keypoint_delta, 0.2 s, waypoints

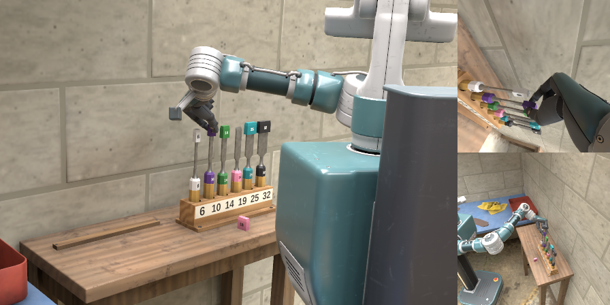R -30 269 1352, 48 72 50, -70 -3 71, 1, tips 15 34 124, 16 56 126, 7 44 65, -10 41 58, -22 40 53. Base. Camera 502, 1 24 97, 100 -5 0

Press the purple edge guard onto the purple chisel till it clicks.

R500502500497500503503500497t501506499i501494498m500500500r500500500l500500500 B500500500
